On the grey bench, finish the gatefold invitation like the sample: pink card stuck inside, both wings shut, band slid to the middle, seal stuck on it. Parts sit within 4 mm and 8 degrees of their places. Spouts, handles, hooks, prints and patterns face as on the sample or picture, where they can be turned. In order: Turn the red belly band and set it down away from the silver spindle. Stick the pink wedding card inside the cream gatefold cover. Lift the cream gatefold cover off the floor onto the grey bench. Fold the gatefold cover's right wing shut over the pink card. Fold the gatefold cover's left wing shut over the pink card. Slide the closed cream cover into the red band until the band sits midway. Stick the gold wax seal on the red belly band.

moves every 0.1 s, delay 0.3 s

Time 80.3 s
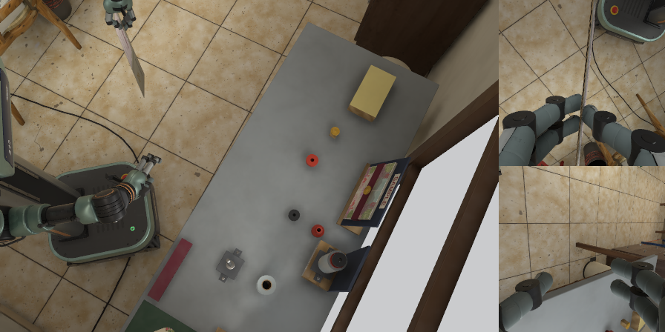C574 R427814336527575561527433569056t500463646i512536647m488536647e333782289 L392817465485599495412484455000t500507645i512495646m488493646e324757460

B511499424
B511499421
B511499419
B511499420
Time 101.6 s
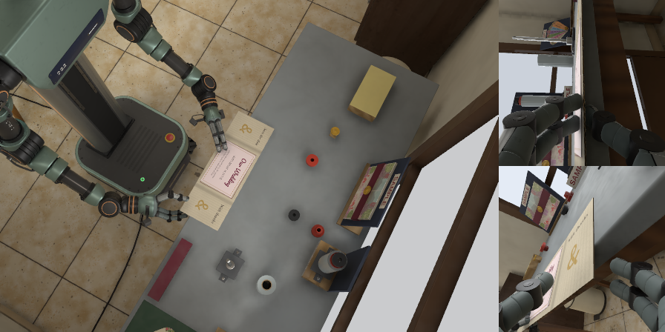C574 R446857318598521502483585450055t500463646i512535647m488535647e333801352 L476858370530509405497600508000t500507645i512493647m488493646e405803457

R500491502495498499500t500505500i500495500m500495500
R502481503488496498500
R505473507482493498500t500505500i500495500m500494500
R508468511478491497500t500506500i500494500m500494500 L499499501
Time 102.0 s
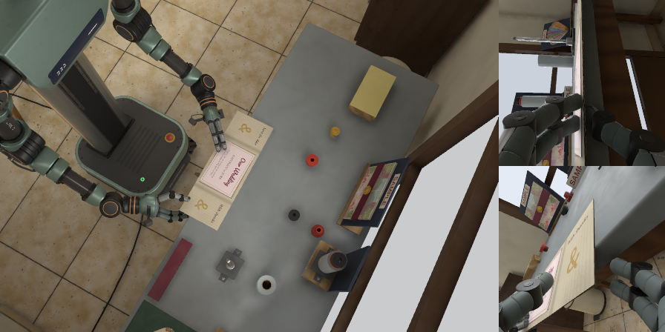C574 R447857318598521503483584449054t500464646i512535647m488535647e333802352 L476858370530509405497600508000t500507645i512493647m488493646e404803457

R511468516475490496500t500506500i500494500m500494500
R513474521475490496500t500506500i500498500m500494500
R513480524475491496500t500506500i500501500m500494500
R513484525475491496500t500506500m500494500
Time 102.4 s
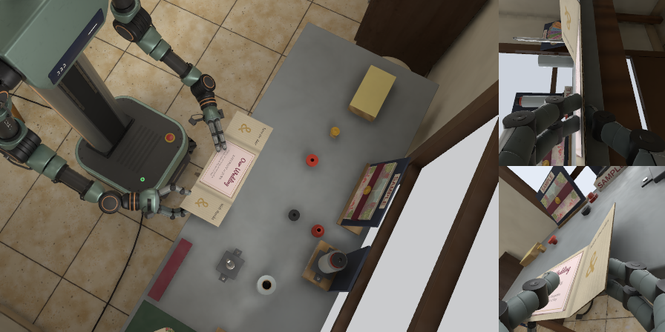C574 R450845321598519508493566425041t500471646i512529647m488528647e330801353 L475858371530509405497600508000t500507645i512493647m488493646e404803457

R511490522476492495500t500506500m500494500
R509495519475492495500t500506500m500499500
R507498516475493495500t500506500
R507499515475493495500t500506500
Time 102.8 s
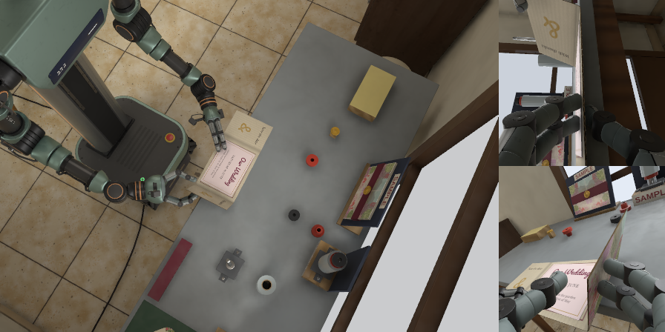C574 R456837331597518514507533406030t500478646i512529647m488521647e332801359 L476858371530509405497600508000t500507645i512493647m488493646e404803457

R506501514474493495500t500506500
R506502513474493494500t500506500
R505503513475493494500t500506500
R505504512475493494500t500506500
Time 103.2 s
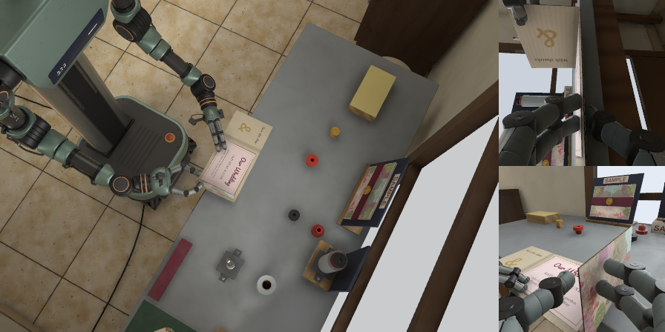C574 R459837338597517517518495402022t500486646i512529647m488521647e336802364 L476858371530509405497600508000t500507645i512493647m488493646e404803457

R505506511475493494500t500503499i500497499m500496499
R505506512474494494500t500504497i500494498m500494498
R505507512474494493500t500504498i500493499m500493499
R504509511475493493500m500495499
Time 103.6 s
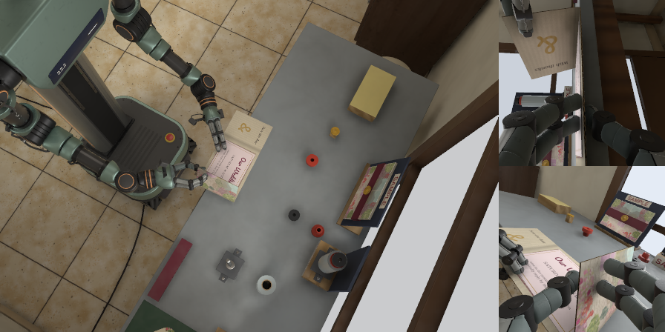C574 R462839343597516521526457413015t500493646i512529647m488521647e339802366 L475858371530509405497600508000t500507645i512493647m488493646e404803457

R504510511476493493500t500503499
R504512510475493493500t500505498i500497500m500495499
R503514509475493493500i500497499m500494498
R503515509476493492500t500506497i500496499
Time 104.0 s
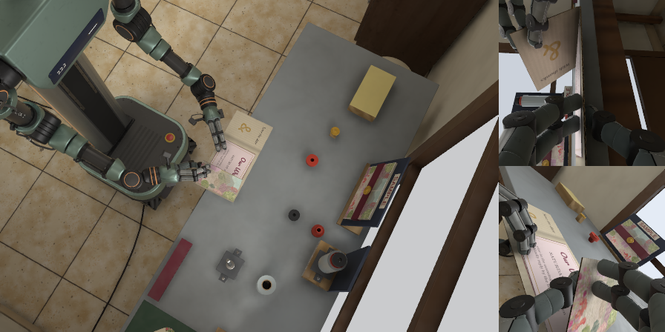C574 R464843348596515524527425439007t500495644i512522646m488516646e343802368 L475858371530509405497600508000t500507645i512493647m488493646e404803457

R502513507480494493500t500506497i500496499m500493498
R501510505485496496500t500506497
R500505503492498498500t500507497i500497499m500493498
Rt500508496i500497499m500492498
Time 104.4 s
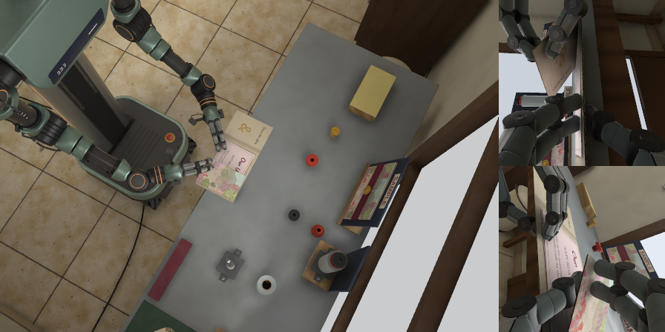C574 R466849352595514528522407472002t500498643i512519645m488515645e347802367 L475858371530509405497600508000t500507645i512493647m488493646e404803457

Rt500508496i500496499m500491498 Lt500480489i500518490
Rt500509496i500496499m500490497
Rt500510495i500495499m500490497
R499499499t500511494m500489496
R498499498501500500500t500512493i500494498m500488496
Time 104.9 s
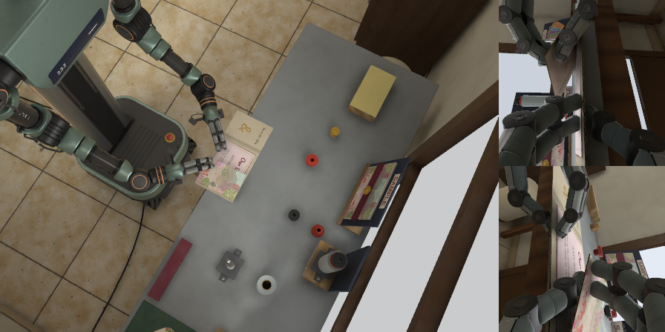C574 R466851353595514529520404482000t500499643i512516644m488514646e349802366 L475858371530509405497600508000t500507645i512493647m488493646e404803458

R497498497502500501500
R497499496502500501500t500514492i500493497m500486495
R497499495502501501500
R496499495502501501500t500515491i500492497m500485494
R496500494502501501500
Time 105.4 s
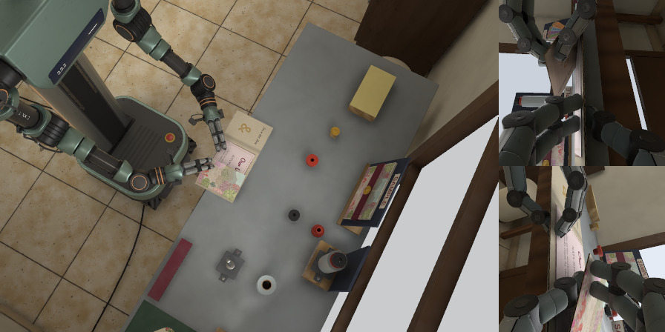C574 R466851353595514529520404481000t500499644i512515645m488514646e349802365 L475858371530509405497600508000t500507645i512493647m488493646e404803457

R495501494502501501500t500517490i500491497m500483493
R495501493502501502500
R495501493t500518489i500489496m500482492
Rt500519488i500488496m500480492
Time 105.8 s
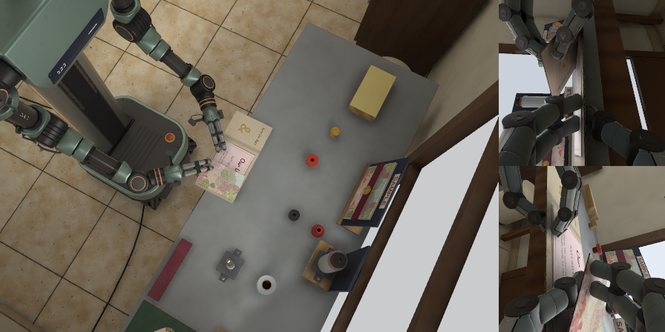C574 R465850352595513529520405477000t500499644i512515644m488514646e348802365 L475857370530509405497600508000t500507645i512493647m488493646e404803457

hold
Rt500520487i500487495m500479491
Rt500521486m500478490
hold
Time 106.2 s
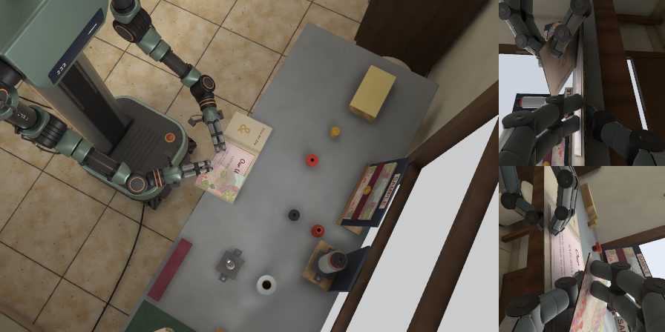C574 R465849350595514529521405476000t500500644i512515644m488514646e347802364 L475857370530508405497600508000t500507645i512494647m488493646e404803457

Rt500515491i500491497m500485494
R496501497501499503500t500504498i500498499m500496499
R495501496502498506500t500499500i500501500m500501500
R493501494502496509500t500498500i500502500m500502500
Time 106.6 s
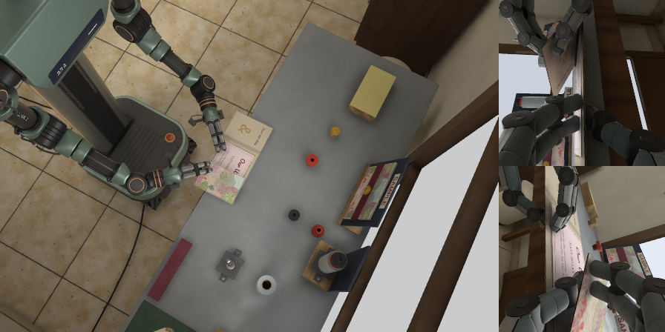C574 R465850350595514528521405476000t500499644i512514644m488514646e347802364 L475857370530509405497600508000t500507645i512494646m488493646e404803457

R492500493502495511500t500497499i500503500m500503499
R493499494503495512500t500493499i500506500m500504499
R494500494503495512500t500481500i500511501m500509500
R494500494503495511500t500482501
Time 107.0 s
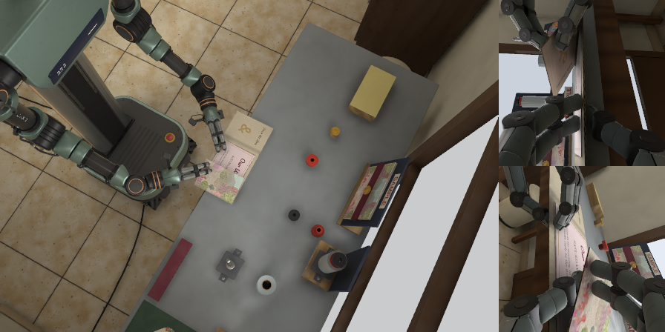C574 R464850349593518531527407474002t500497645i512516645m488516647e346803363 L475858370530509405497600508000t500507645i512494646m488493646e404803457

R494499495503495511500t500489501i500504501m500505500
R493500495502495512500t500495501i500501501m500499500 Li500517492
R494501495502496511500i500497501m500495500
R496505496502497508500t500498501i500496501
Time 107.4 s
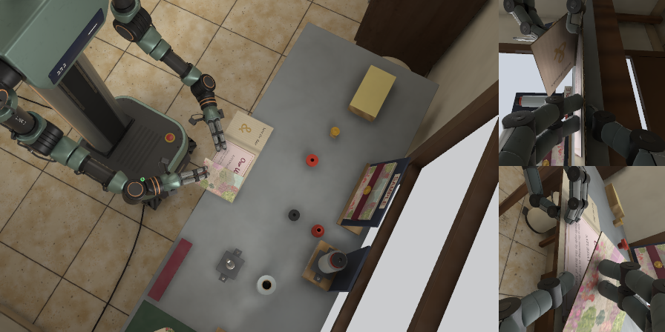C574 R460851346585534540546416473026t500482644i512525645m488524646e345803358 L475858371530509405497600508000t500507645i512494646m488493646e404803457

R498507498501498505500i500495500
R500508500501499502500t500505499i500497499m500497499
R500507501t500501500i500498500m500499500
hold
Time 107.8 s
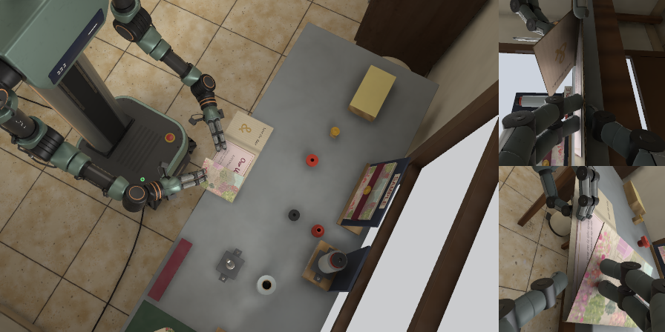C574 R458852344577544546559424473029t500478645i512525647m488523647e347803354 L476858371530509405497600508000t500507645i512494646m488493646e404803457

R499500501
hold
Rt500499500
R500499501499500499500t500505500i500495500
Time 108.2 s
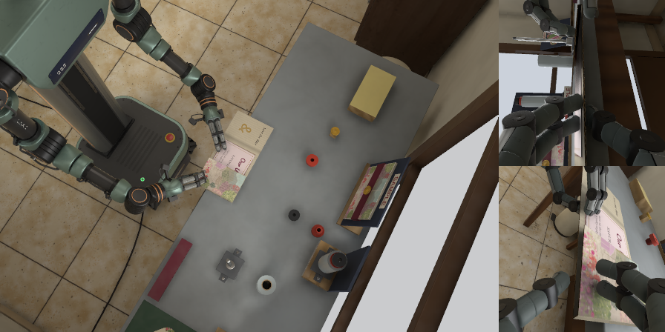C574 R458856344575546547562426473025t500479645i512521647m488521647e348803353 L475858371530509405497600508000t500507645i512494646m488493646e404803457

R501500501497500496500t500505500
R502501501495500491500t500505500i500495500
R502503502494500487500t500505500i500495500
R503503502493500485500t500505500i500495500
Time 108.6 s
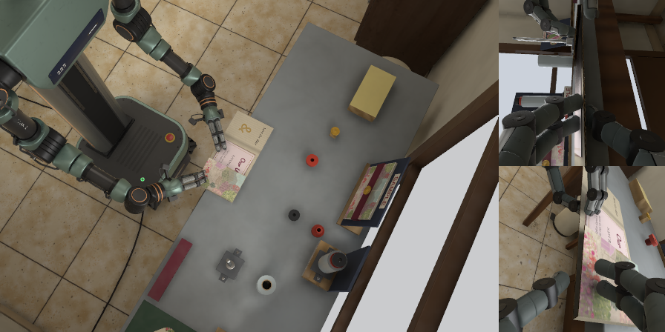C574 R458855344576546547561425474022t500481645i512519647m488521647e348803353 L475858371530509405497600508000t500507645i512494646m488493646e404803458

R503503501492500484500t500505500i500495500
R503503501491500483500t500505500i500494500
R503502501491500484500t500505500i500494500
R503502500492500484500t500505500i500494500
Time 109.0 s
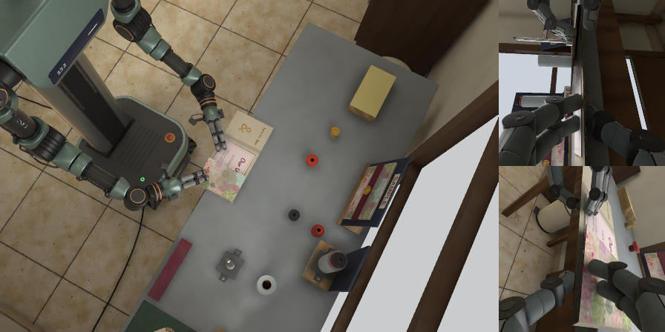C574 R460857345583534543545413482013t500487645i512513647m488521647e348803354 L475858371530509405497600508000t500507645i512494646m488493646e404803457

R503502500492500484500t500501499i500498499m500498500
R503501500492500485500t500508496i500491496m500492498
R503501500493500488500t500515491i500484492m500487495
R502500500495500492500t500518490i500481491m500485495
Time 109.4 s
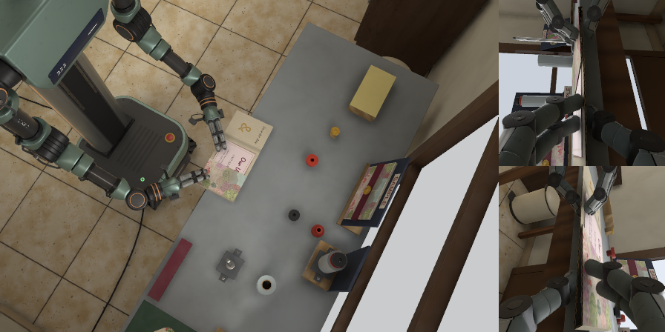C574 R461858344590518540522403494007t500492646i512510648m488521647e350803354 L476858371530509405497600508000t500507645i512494646m488493646e404803458

Rm500490496
R500498501499500499500t500518490i500480490m500492497
Rm500493497
hold
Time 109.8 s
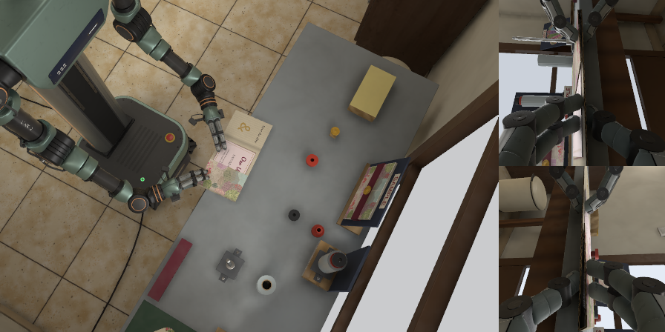C574 R462858344592507538507400502001t500493644i512510647m488512644e355802351 L476858371530509405497600508000t500507645i512494647m488493646e404803457

R500499501
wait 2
Lt500486493i500511495m500510495
Lt500497499i500503499m500502499
Lt500501500i500499500m500499500
R500499501 Lt500502500i500498500m500498500
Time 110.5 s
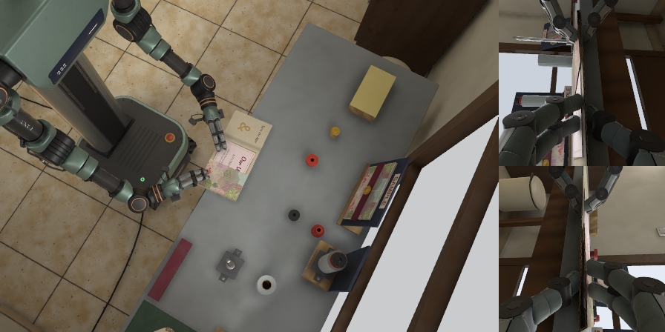C574 R462857344592507538507400502000t500493644i512510647m488512644e355802351 L476858371530509405497600508000t500507645i512494647m488493646e404803458

Lt500503499i500496500m500497500
Lt500505499i500494500m500494500
Lt500514499i500486500m500486501
Lt500521500i500480500m500479501
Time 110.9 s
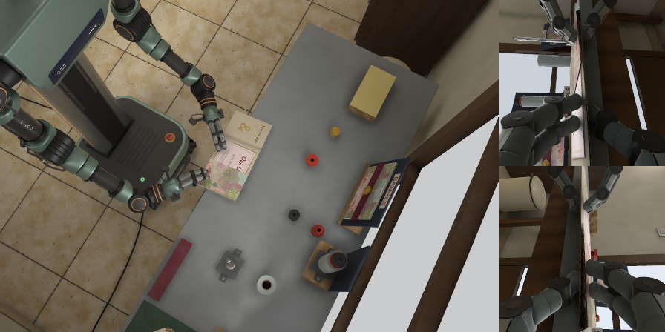C574 R463857344592507538507400502000t500493644i512510647m488512644e355802351 L475858371530509405497600509002t500510646i512492647m488491646e404803458

Lt500520500i500479500m500479501
Lm500486500
hold
Rt500517491i500480491m500492497
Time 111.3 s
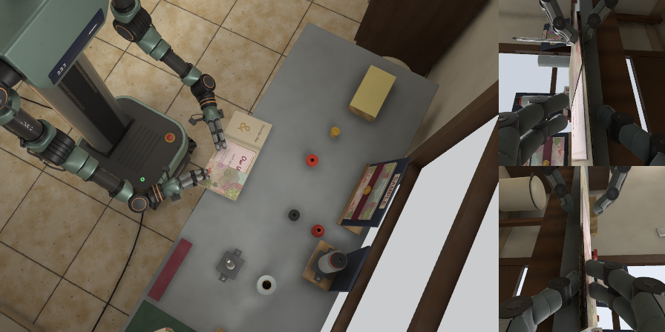C574 R463857344592507538506400502000t500493644i512510647m488512644e355802351 L475858371530509405497600508035t500527645i512476647m488475647e404803457

hold
hold
L498499502
L494499506
L491499511499500501500
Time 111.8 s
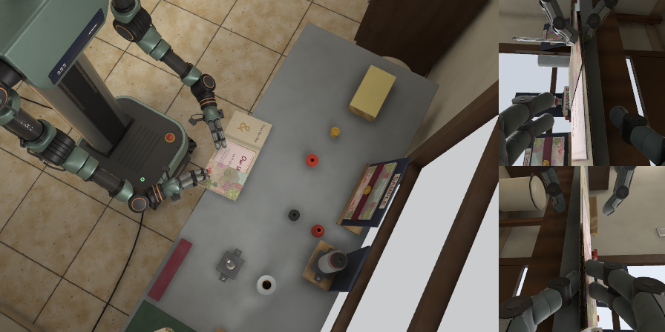C574 R463857344592507538506400502000t500493644i512510647m488512644e355802351 L475858371530509405497600509054t500536645i512465647m488465647e404803457

L489499515498499505500
L489499517496498512500
R499499501500501500500 L492499517493496521500
L496499515490495527500
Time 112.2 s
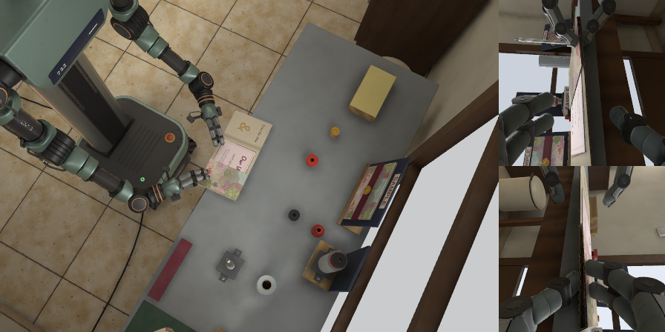C574 R463857344592507538506400502001t500493644i512510647m488512644e355802351 L473858374530509405496600508054t500536645i512465647m488465647e402803460

R498499501500502500500 L499499513488494531500
R497499501 L500499512488494533500
R497499501499503500500 L500498512488494534500
R497499501499503500500 L499498512488494533500
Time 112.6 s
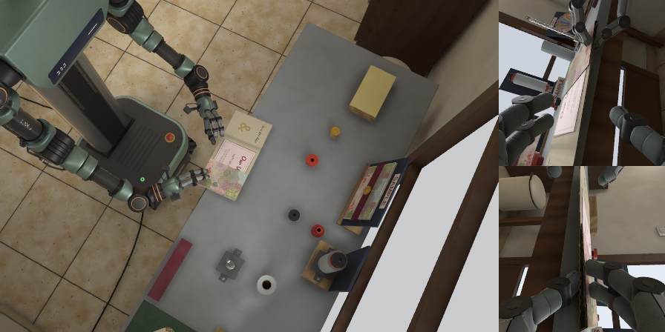C574 R462857344592507537506400502000t500493644i512510647m488512644e355802352 L470858381533509406463593496054t500536645i512465647m488465647e397802465

R496499501500503500500 L499498513488494533500
R497499500500503500500 L500499513488494534500
R498500501500502500500 L500499512488493534500
L500498511488493533500
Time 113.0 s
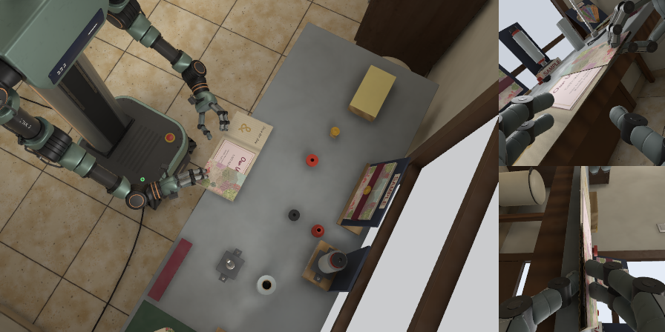C574 R461857345594507534507400502001t500493644i512510647m488512644e352802354 L471857386537510408424561476054t500536645i512465647m488465647e395802468

L499498512488494533500
L501498513488494533500
R499499500 L503499514487493533500
L507499514487492533500
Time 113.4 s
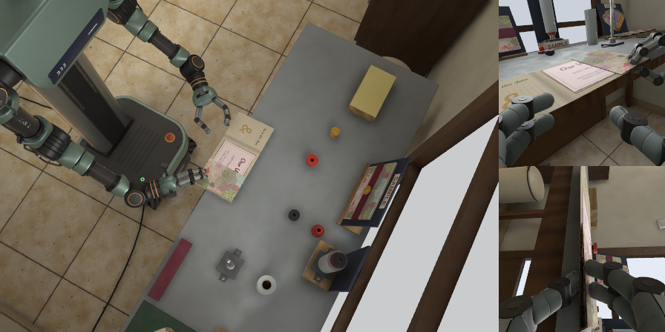C574 R461857345595507532507400502001t500493644i512510647m488512644e351803355 L471857391540513409408510461054t500536645i512465647m488465647e392801473

L512499515486490532500
L515500517486489531500
Rt500517492i500479490 L518501518485488531500
L519500514487488528500
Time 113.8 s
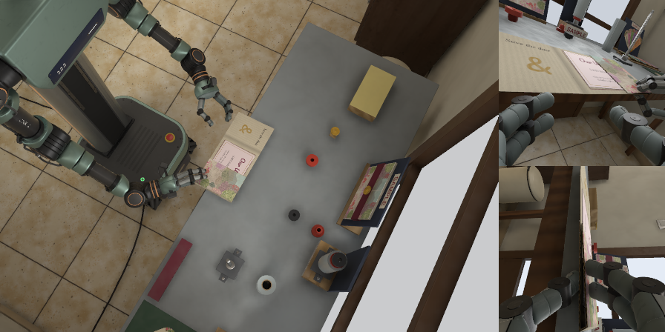C574 R461857345595507532507400502001t500493644i512510647m488512644e351803355 L474857397542517411421459454054t500536645i512465647m488465647e391800477

L519499508489490522500
L518499499492494515500
Rt500516491i500480490 L518499491496497508500
Rt500511495i500484493m500496499 L516499487
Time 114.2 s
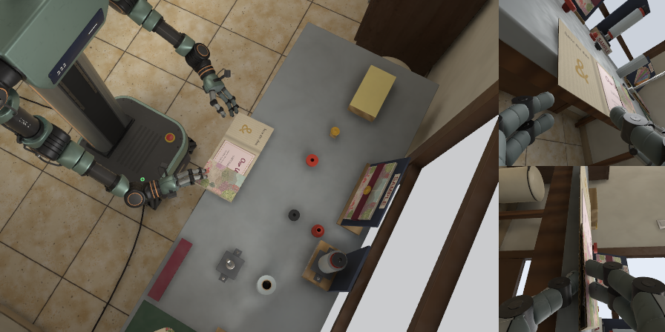C574 R461857345595507532507400502000t500493645i512510647m488512644e351803355 L482857404549520415456422456054t500536645i512465647m488465647e394800481

L511499489
L505499493
hold
L500499499
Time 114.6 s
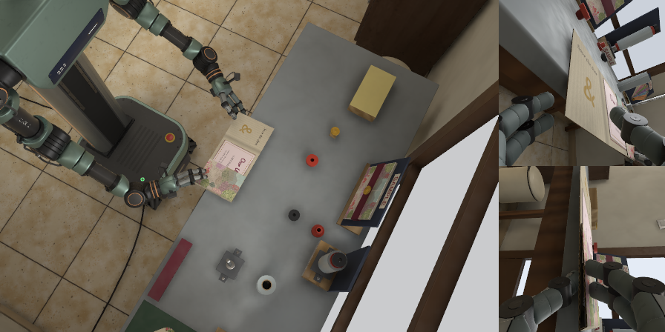C574 R461857345595507531507400502001t500493645i512510647m488513645e351803355 L490857400551520416466415459054t500536645i512465647m488465647e400801478

hold
hold
L499491499503502496500t500495500i500505500m500505500
L498481497506504490500
L497473493508507484500t500495500i500505500m500505500
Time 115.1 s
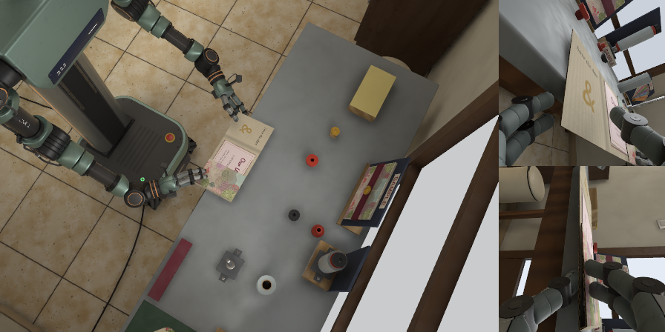C574 R461857345595507531507400502001t500493645i512510647m488513645e351803355 L491857399551520416466415459054t500536645i512465647m488465647e401801476

L495468487509509480500t500495500i500506500m500505500
Rt500513493i500482491m500494497 L492469482510510478500t500495500i500506500m500505500
R499499500t500515492i500481491m500492497 L490472478511510477500t500495500i500502500m500505500
Rt500517491i500479490m500492497 L488479476511509476500t500495500i500499500m500505500
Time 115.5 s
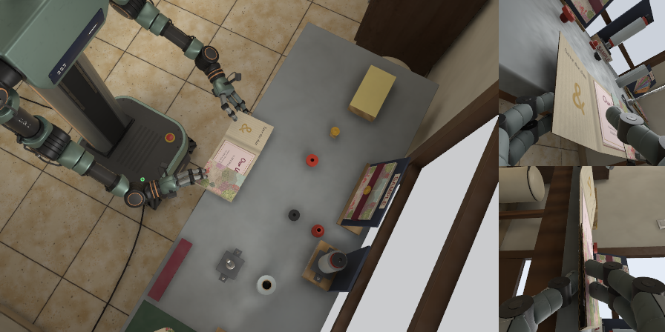C574 R461857345595507531507400502001t500493645i512510647m488513645e351803355 L490850397548520415452424455045t500532645i512469647m488469647e399801478

L486485475510508476500t500495500m500505500
L487491478509508476500t500495500m500505500
L489495483509508476500t500495500m500501500
L491497485510507476500t500495500
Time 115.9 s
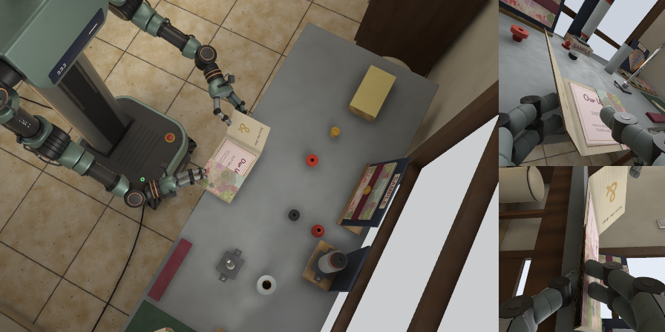C574 R461857345595507531507400502001t500493645i512510647m488512644e351803355 L486839388543519412425453454035t500526645i512472647m488475647e396801475

L491499486510507476500t500495500
L492500487510507476500t500495500
L492502488510507476500t500496500
L492503489509507475500t500496500
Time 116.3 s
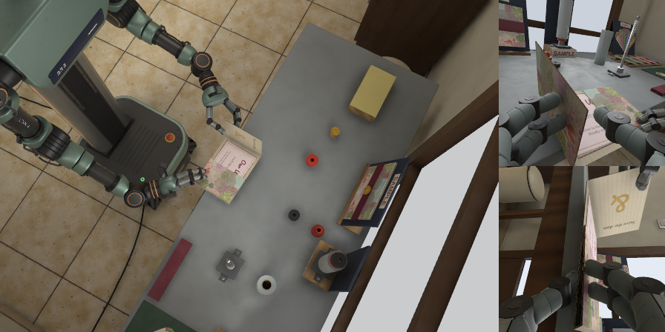C574 R461857345595507531507400502001t500493645i512510647m488512644e351803355 L482837380539517410409490459028t500519645i512471647m488477647e393802469

L493504489509507475500t500496500
L493505489509506476500t500496500
Rt500512494i500484492m500497499 L493507490508506476500t500496500
L493507490508507475500t500496500
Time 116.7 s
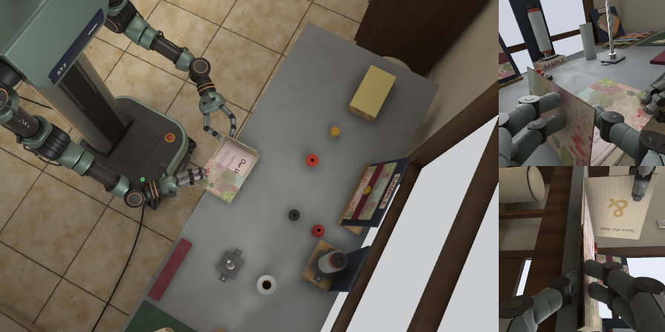C574 R461857345595507531507400502001t500493645i512509647m488512644e351803355 L478838374536516408409530470023t500514645i512471647m488477647e392802464

L493509490509507475500t500496500
Rt500514493i500483492m500495498 L494510491508506475500t500498499i500503499m500503499
Rt500515492i500481491m500493497 L494512491508506475500t500496498i500506499m500506499
Rt500511494i500484492m500496498 L494514491508507475500t500495497i500507498m500507498
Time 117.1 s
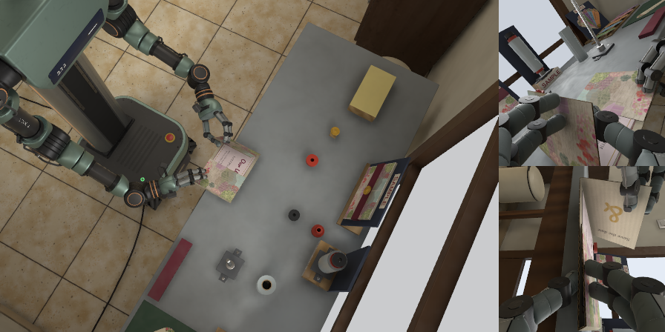C574 R461857345595507531507400502001t500493645i512509647m488513644e351803355 L475841369533515407425564484018t500509645i512471647m488477647e392802460

L494515492507507476500t500495498i500506499
Rm500496499 L495514495505506480500t500495498i500505499m500506498
Ri500485493 L496510497504504486500i500504499m500506498
L498505499503502492500t500496498i500504499m500507498
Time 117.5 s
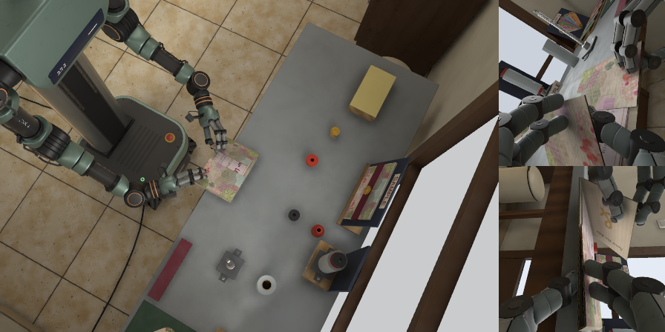C574 R461857345595507531507400502001t500493645i512509647m488513644e351803355 L473846365529515405453588499010t500505644i512476646m488480646e395802457

Lt500495498i500504499m500507498
Lt500494498m500507499
Rt500514493i500484492m500494497 Lt500493497i500504499m500508498
Rt500517492i500481491m500492497 Lt500492497i500505499m500509498
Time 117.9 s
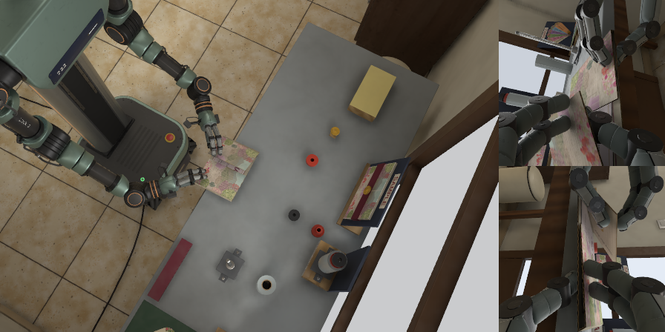C574 R461857345595507531507400502001t500492645i512509646m488513645e351803355 L471851363526514405474596507003t500502643i512481645m488483645e398802455

Rt500518491i500480490 L500499502t500491496i500505499m500510497
Rm500492497 L500499503499500501500t500490495i500506498m500511496
L501499504499500502500t500489494i500507498m500512496
L502499505500500502500i500508498m500513496
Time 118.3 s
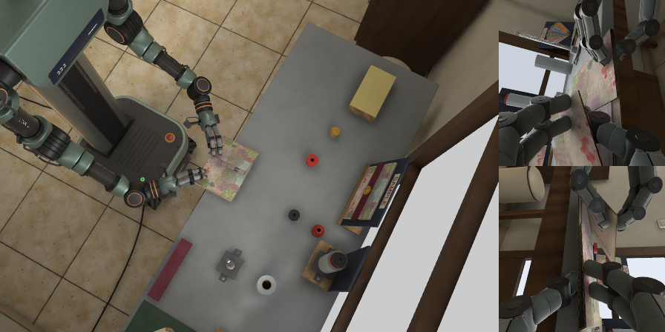C574 R461857345595507532507400502001t500493645i512509646m488512644e351803355 L471851363526514405474596507001t500501643i512483645m488483646e398802455

L502499506500499502500t500488493i500509497m500514495
L502500507500499503500t500487493i500510497m500515495
L503500508500499503500
L503500508500499502500t500485491i500511496m500516494
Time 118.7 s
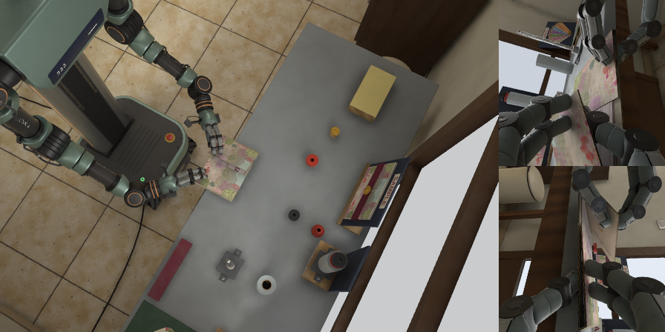C574 R461857345595507532507400502001t500493645i512509647m488512644e351803355 L472850364526514404472596506000t500500643i512483645m488483646e398802455

L503501508500499502500t500484491i500512496m500517494
L503501508t500483489m500517493
Lt500482489i500513495m500518493
L501501506501500501500
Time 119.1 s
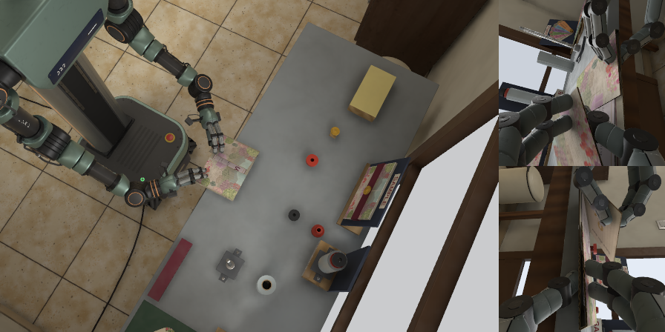C574 R461857345595507532507400502001t500493645i512509647m488512644e351803356 L473850365527513405469595505000t500501644i512484645m488484646e398802456

L500501504t500481488i500514494m500519492
hold
Lt500480487i500515494m500521492
L500500503501500501500t500486492i500510496m500514495
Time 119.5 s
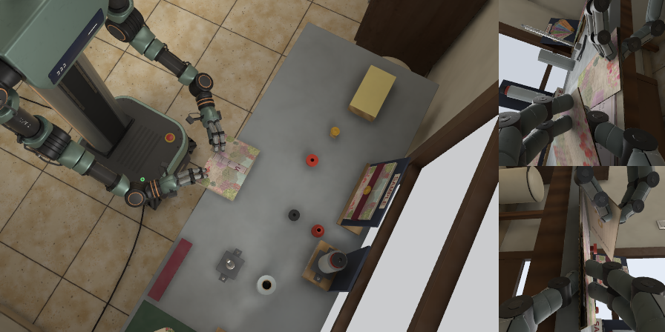C574 R461857345595507532507400502001t500493645i512509647m488512644e351803355 L473850366527513405468595504000t500500644i512485645m488484646e398803457

L499501504503501503500t500497498i500502499m500503499
L499501506505502505500t500501500i500499500m500499500
L499501508507502507500t500502500i500497500m500498500
L498501509508503509500t500502499i500496500m500498499
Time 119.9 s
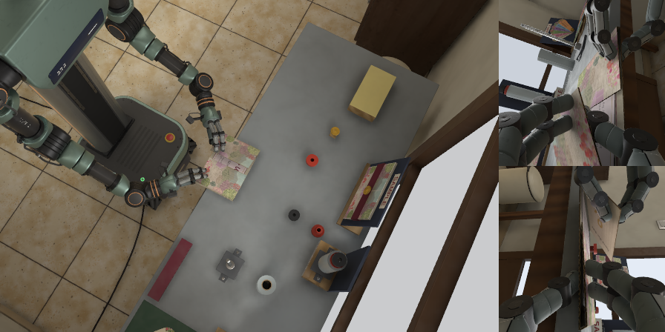C574 R461857345595507532507400502001t500493645i512509647m488512644e351803356 L473850366527514405468595504000t500500644i512485645m488485646e398803457

L497500508508504509500t500506499i500495500m500496499
L497500507508504509500t500518500i500489501m500493500
L498499507508503510500t500521500i500492501m500492500
Rt500514493i500482491m500495498 L498499506508503510500t500513501i500497501m500495500
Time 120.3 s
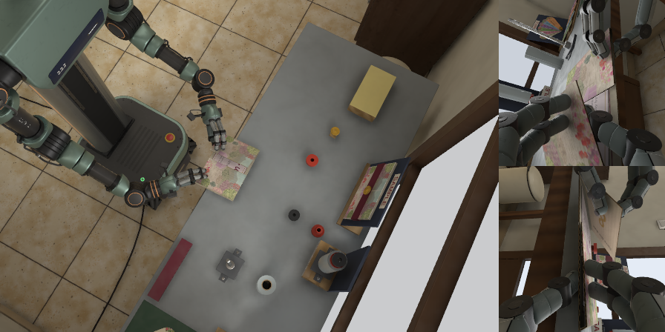C574 R461857345595507532507400502000t500493645i512509647m488512644e351803355 L473851369522524406459590514007t500505645i512481645m488479647e398803460

Rt500512495i500484493m500497499 L498499505508503509500t500503501i500502501m500499500
L498501504508503508500i500505501
Rt500512494 L496503498505502505500i500505500
Rm500496498 L494504491502502503500t500499500i500504500
